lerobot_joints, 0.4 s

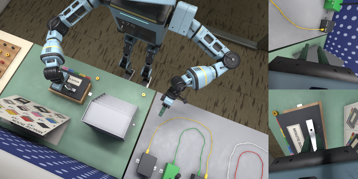R joints 83 36 -64 73 -107 92 -60, 577 -265 115, 0 10 -99, 100 4 1, 17. L joints 59 76 -57 126 37 -53 -35, 495 347 165, 73 -8 -68, 68 -8 73, 30. Torso joints 483. Base. Camera 793 277 1324, -30 -11 -95, -41 91 2
{"right_j1.pos": 82.6, "right_j2.pos": 35.6, "right_j3.pos": -64.3, "right_j4.pos": 72.7, "right_j5.pos": -106.5, "right_j6.pos": 92.0, "right_j7.pos": -60.0, "right_grip.pos": 16, "left_j1.pos": 58.6, "left_j2.pos": 76.0, "left_j3.pos": -57.0, "left_j4.pos": 125.8, "left_j5.pos": 36.9, "left_j6.pos": -52.8, "left_j7.pos": -35.1, "left_grip.pos": 28, "t1.pos": 483.1, "forward.pos": 0.0, "left.pos": 0.0, "turn_left.pos": 0.0}

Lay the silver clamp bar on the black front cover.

{"right_j1.pos": 84.7, "right_j2.pos": 31.4, "right_j3.pos": -64.9, "right_j4.pos": 63.6, "right_j5.pos": -107.2, "right_j6.pos": 91.0, "right_j7.pos": -64.5, "right_grip.pos": 0, "left_j1.pos": 58.6, "left_j2.pos": 76.0, "left_j3.pos": -57.0, "left_j4.pos": 125.9, "left_j5.pos": 36.9, "left_j6.pos": -52.8, "left_j7.pos": -35.1, "left_grip.pos": 28, "t1.pos": 483.1, "forward.pos": 0.0, "left.pos": 0.0, "turn_left.pos": 0.0}
